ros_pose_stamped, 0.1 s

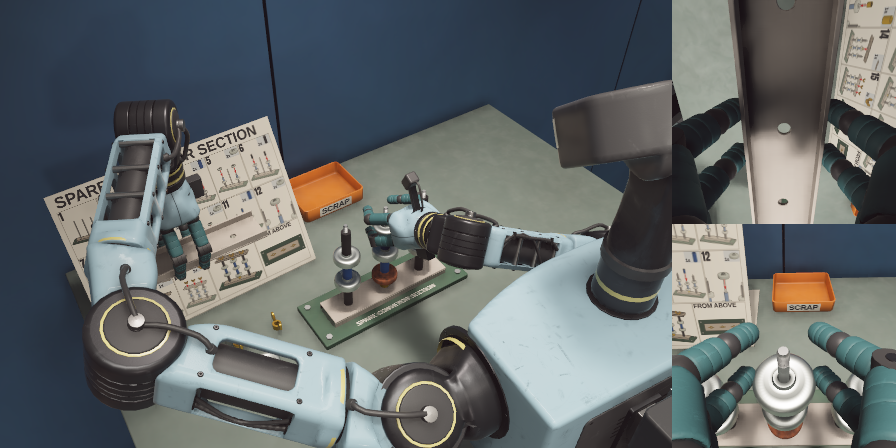R 499 23 199, 89 8 -44, 8 -100 0, 32, tips 19 -24 131, 19 24 131, -19 29 132, -19 -29 132. L 495 364 276, 0 0 -100, 100 9 0, 50, tips 18 33 131, 19 -33 131, -19 -33 131, -19 33 131. Base. Camera -214 439 941, 67 -30 -68, -44 -90 -4
right_pose: {position: {x: 0.4990, y: 0.0233, z: 0.1994}, orientation: {x: -0.848, y: -0.035, z: -0.528, w: 0.024}}
right_gripper: {position: 0.0323}
right_thumb: {thumb_x: 0.0186, thumb_y: -0.0244, thumb_z: 0.1310}
right_index: {index_x: 0.0186, index_y: 0.0242, index_z: 0.1310}
right_middle: {middle_x: -0.0186, middle_y: 0.0290, middle_z: 0.1319}
right_ring: {ring_x: -0.0186, ring_y: -0.0291, ring_z: 0.1325}
left_pose: {position: {x: 0.4946, y: 0.3642, z: 0.2759}, orientation: {x: -0.674, y: -0.739, z: 0.001, w: 0.000}}
left_gripper: {position: 0.0498}
left_thumb: {thumb_x: 0.0184, thumb_y: 0.0331, thumb_z: 0.1309}
left_index: {index_x: 0.0186, index_y: -0.0329, index_z: 0.1308}
left_middle: {middle_x: -0.0186, middle_y: -0.0329, middle_z: 0.1307}
left_ring: {ring_x: -0.0186, ring_y: 0.0330, ring_z: 0.1310}
base: {forward: 0.0000, left: 0.0000, turn_left: 0.000}

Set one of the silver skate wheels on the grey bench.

right_pose: {position: {x: 0.4986, y: 0.0229, z: 0.2221}, orientation: {x: -0.848, y: -0.035, z: -0.529, w: 0.024}}
right_gripper: {position: 0.0327}
right_thumb: {thumb_x: 0.0186, thumb_y: -0.0246, thumb_z: 0.1311}
right_index: {index_x: 0.0186, index_y: 0.0245, index_z: 0.1309}
right_middle: {middle_x: -0.0186, middle_y: 0.0176, middle_z: 0.1299}
right_ring: {ring_x: -0.0186, ring_y: -0.0166, ring_z: 0.1294}
left_pose: {position: {x: 0.4945, y: 0.3639, z: 0.2775}, orientation: {x: -0.674, y: -0.739, z: 0.000, w: 0.001}}
left_gripper: {position: 0.0351}
left_thumb: {thumb_x: 0.0184, thumb_y: 0.0145, thumb_z: 0.1273}
left_index: {index_x: 0.0186, index_y: -0.0023, index_z: 0.1209}
left_middle: {middle_x: -0.0186, middle_y: -0.0015, middle_z: 0.1199}
left_ring: {ring_x: -0.0186, ring_y: 0.0044, ring_z: 0.1227}
base: {forward: -0.0001, left: -0.0001, turn_left: 0.000}
